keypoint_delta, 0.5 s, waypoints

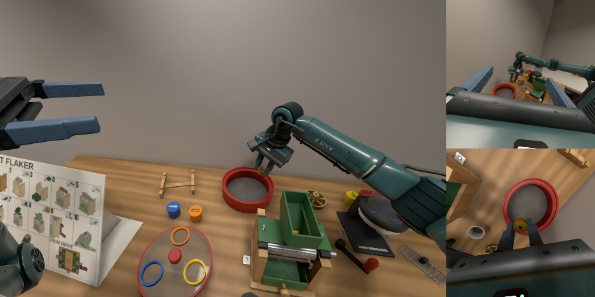R 129 373 432, -16 98 14, -67 -21 71, 26. L -190 82 239, 90 7 44, 43 12 -90, 110. Base. Camera 1435, 0 56 83, 100 0 0

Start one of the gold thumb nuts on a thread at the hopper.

R441448419453488527481494478
